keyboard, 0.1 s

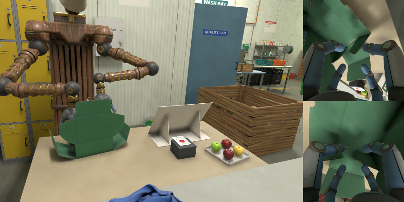R -425 578 1116, 0 100 -1, 10 -1 -100, 74, tips 0 -46 179, 46 0 179, 0 48 179, -46 0 179. L -289 547 1295, 19 92 -34, -45 39 80, 72, tips 0 46 179, 46 0 179, 0 -46 179, -46 0 178. Base. Camera 682, 2 29 96, 100 -5 0

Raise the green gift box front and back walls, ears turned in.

R> z8 middle -1 -1 -1 L> d2 f3 s5
